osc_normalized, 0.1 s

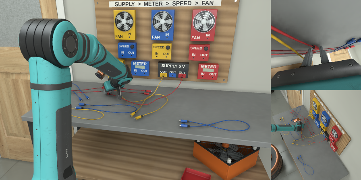R 691 331 20, 26 71 -65, -94 34 0, 24. Camera -182 -471 499, 76 53 -37, 57 -82 -2

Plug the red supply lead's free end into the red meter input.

[0.000, 0.000, 0.000, 0.000, 0.000, 0.000, 0.56]
